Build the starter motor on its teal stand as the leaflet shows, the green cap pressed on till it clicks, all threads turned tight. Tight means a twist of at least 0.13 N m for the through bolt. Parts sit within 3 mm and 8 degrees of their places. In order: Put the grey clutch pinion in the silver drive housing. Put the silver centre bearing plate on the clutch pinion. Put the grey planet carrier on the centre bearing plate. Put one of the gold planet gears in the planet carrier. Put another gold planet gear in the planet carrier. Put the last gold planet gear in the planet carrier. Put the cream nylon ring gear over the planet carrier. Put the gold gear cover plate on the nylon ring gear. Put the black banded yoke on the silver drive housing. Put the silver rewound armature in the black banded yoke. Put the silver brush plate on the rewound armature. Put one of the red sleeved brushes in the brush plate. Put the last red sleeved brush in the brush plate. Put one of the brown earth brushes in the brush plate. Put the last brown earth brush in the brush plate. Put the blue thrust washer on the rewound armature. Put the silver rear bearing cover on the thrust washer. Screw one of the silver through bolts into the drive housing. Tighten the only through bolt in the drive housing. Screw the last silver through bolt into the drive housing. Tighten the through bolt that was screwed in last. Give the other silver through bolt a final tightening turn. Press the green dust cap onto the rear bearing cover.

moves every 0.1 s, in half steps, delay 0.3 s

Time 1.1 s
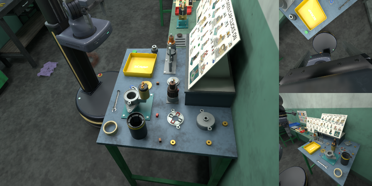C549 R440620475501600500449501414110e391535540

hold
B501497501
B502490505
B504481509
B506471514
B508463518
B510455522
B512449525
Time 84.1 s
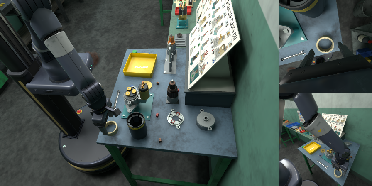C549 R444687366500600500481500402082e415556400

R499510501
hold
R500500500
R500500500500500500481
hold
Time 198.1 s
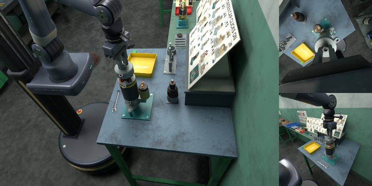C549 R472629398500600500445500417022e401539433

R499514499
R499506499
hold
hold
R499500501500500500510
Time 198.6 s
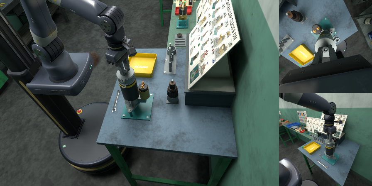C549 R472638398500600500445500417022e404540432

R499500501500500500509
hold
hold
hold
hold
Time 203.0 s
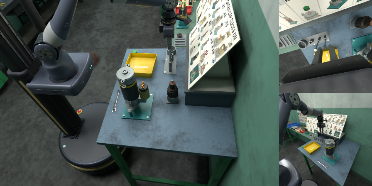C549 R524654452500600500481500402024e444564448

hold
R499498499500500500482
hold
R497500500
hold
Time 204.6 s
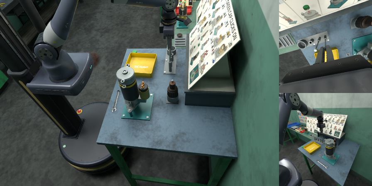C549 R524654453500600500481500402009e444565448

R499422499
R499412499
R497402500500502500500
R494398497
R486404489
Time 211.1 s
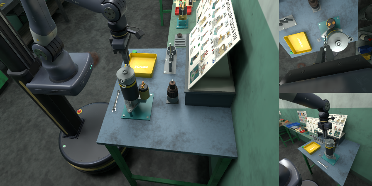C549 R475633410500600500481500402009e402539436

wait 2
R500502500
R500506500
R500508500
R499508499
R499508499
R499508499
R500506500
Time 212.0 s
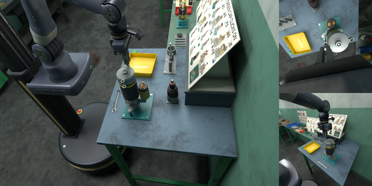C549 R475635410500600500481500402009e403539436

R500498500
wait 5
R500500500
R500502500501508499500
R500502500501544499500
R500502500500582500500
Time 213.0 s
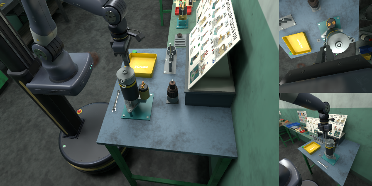C549 R474636410500600500481500402009e403539436

R501502501500598500500
R501502501499602499500
R501502501500602497500
R503502503500602497500
R503502503500604497500
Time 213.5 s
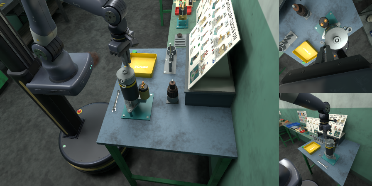C549 R474636410500600500436500423009e403539436

R503502503500604497500
R504502504500604497500
R504502504500602497500
R506502503500604497500
R506502503500602497500
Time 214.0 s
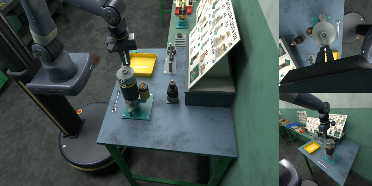C549 R474636409500600500400500510009e403539436

R507502501500604497500
R507502501498604496500
R507502501497602497500
R508502500497594497500
R508502500500560497500
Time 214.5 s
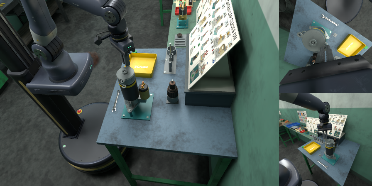C549 R473636410499600500452499587009e403539436

hold
hold
hold
R501500499500500500500
hold
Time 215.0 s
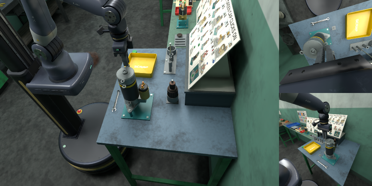C549 R473636410498600500514500599009e403539436

hold
hold
R500500500500500500500
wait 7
R504500498500496497510
R507502498498490496507
R507502498500472497500
R501502499500450500500
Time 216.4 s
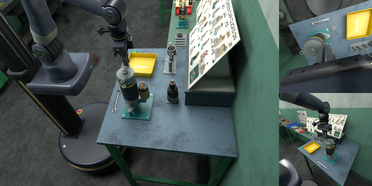C549 R473636410498600500514500599009e403539436

R499500499500424500500
R499498501500402500500
R499498501501392501500
R499500499501390501500
R499500499501390501500
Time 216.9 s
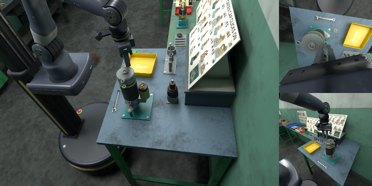C549 R475637410500600499468501595016e403539436

R497498500501392501500
R500498500501392499500
R500498500501392499500
R499500499501392501500
R499500499501390501500
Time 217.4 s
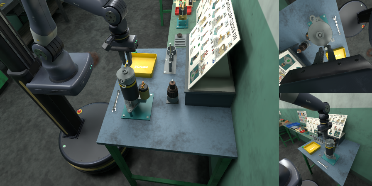C549 R475636410500600500402500520016e403539436

R500500500500392500500
R500498500500392500500
R499498499501390501500
R499500499501392501500
R499500501500390500500
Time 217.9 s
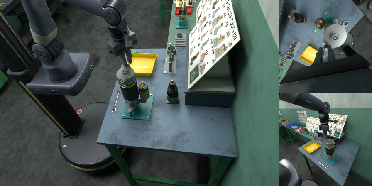C549 R475637410501600500432500426016e403539436

R499498501500390500500
R499498499501392501500
R499500499501392501500
R499500499500390500500
R497498500500392500500
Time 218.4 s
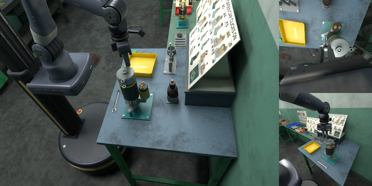C549 R475636410500600500528500404016e403539436

R500498500500392500500
R500500500501392501500
R499500499501390501500
R499498499500398500484
R499498499500434500500
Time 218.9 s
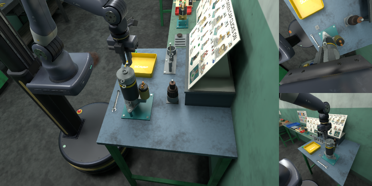C549 R475636410500600500597500475016e403539436

R500500500500472500500
R504500498500496497500
R504500498500508497500
R503500500499526499500
R503500500499544499500
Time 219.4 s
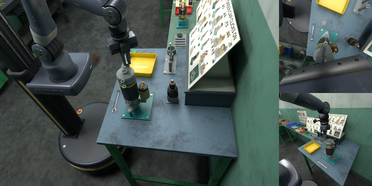C549 R474636410499600500593501536009e403539436

R503500500500574497500
R503500500500600497500
R503500500499612499500
R503500500499614499500
R503500500500612497500
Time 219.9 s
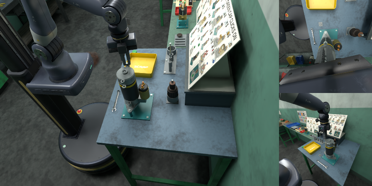C549 R474636410499600500600501494009e403539436

R503500500500612497500
R504500498499614499500
R504498498499612499500
R506498500499614499500
R506498500498616496500
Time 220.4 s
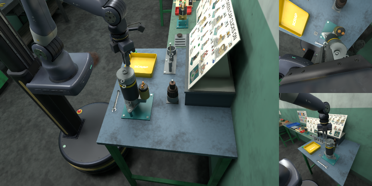C549 R474636410499600501545501411009e403539436

R506498500498614496500
R504498498497612497500
R504498498499612499500
R504498498498614496500
R504498498498614496500
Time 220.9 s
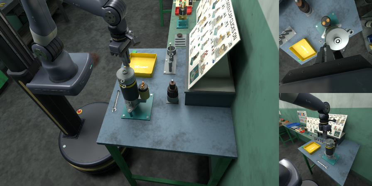C549 R474636410499600501445500416009e403539436

R504498498499614499500
R504498498499612499500
R504498498497612497500
R504498498497616497500
R504498498497614497500
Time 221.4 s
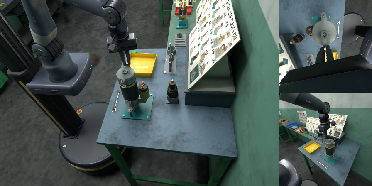C549 R474636410499600500400499505009e403539436

R504498498497612497500
R504498498497614497500
R504498498498612496500
R504498498498606496500
R504498498499566499500
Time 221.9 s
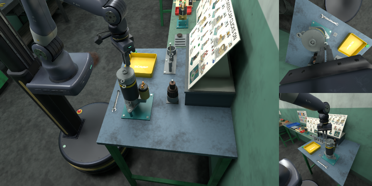C549 R474636410499600500455500589009e403539436

R504498498499526499500
hold
hold
R500500500500500500500
hold
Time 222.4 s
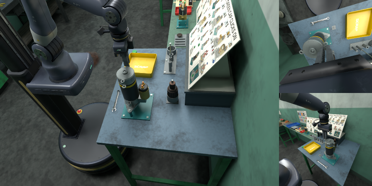C549 R474636410499600500514500599009e403539436

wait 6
R500500500500498500510
R501498499499496499507
R503498500500492497500
R501498499501474499500
R499498499500450500500
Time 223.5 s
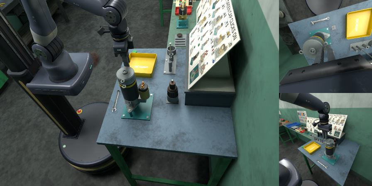C549 R474637410499600500513500599018e403539436

R500500500500424500500
R499500501500404500500
R499500499501394501500
R499498499501390501500
R499498499501392501500
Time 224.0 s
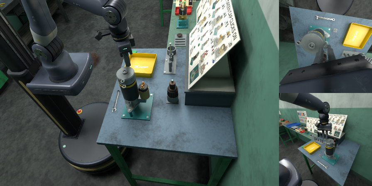C549 R475636410500600500468501595016e403539436

R499498501500392500500
R500500500500392500500
R499500499501390501500
R500500497501390501500
R501500499501390499500
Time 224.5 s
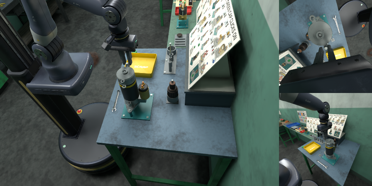C549 R475636410500600500402500521016e403539436

R500500500501390499500
R497498500501390501500
R497498500500390503500
R499500499500392500500
R500500500500390500500
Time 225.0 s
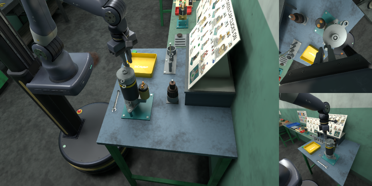C549 R475636410501600501432501426016e403539436

R499500499501398501500
R499500499501422501500
R499498499500448500500
R499498501500462500500
R499500501500466500500
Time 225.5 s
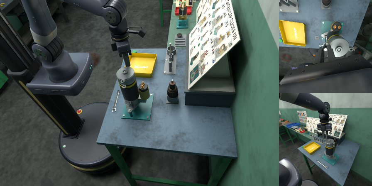C549 R475636410500600501524501403016e403539436

R500500500500464500500
R499500499500460500500
R499498499500434500500
R499498499500408500500
R500500500501394501500
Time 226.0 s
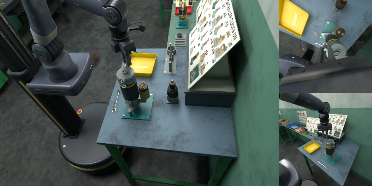C549 R475636410500600500559500419016e403539436

R499500501501392501500
R499500499501390501500
R500498497500400500484
R500498497500432500500
R504498498500472497500
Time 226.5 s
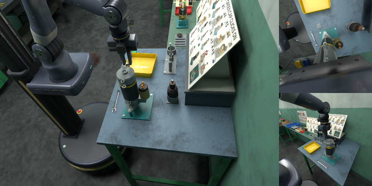C549 R475636410499600500600501495016e404540436

R504498498500496497500
R504498498500508497500
R503498500499526499500
R503498500499546499500
R503498500500574497500
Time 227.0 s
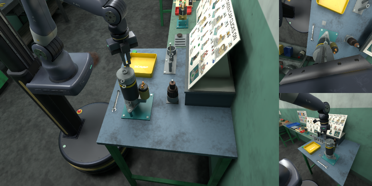C549 R474636410499600500594501535010e403539436

R504498498500598497500
R504498498499610499500
R504498498499614499500
R506498500499612499500
R506498500500612497500
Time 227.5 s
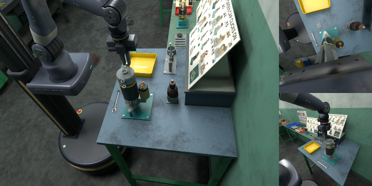C549 R474636410499600500596501473010e403539436

R506498500498612496500
R506498500497614497500
R504498498497614497500
R504498498498612496500
R506498500498612496500
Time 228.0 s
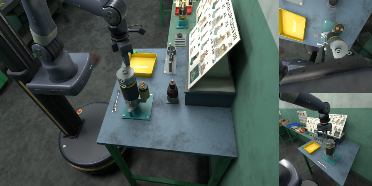C549 R474636410499600500525501403010e403539436

R506498500500612497500
R506498500499614499500
R506498500497614497500
R506498500497614497500
R506498500498614496500
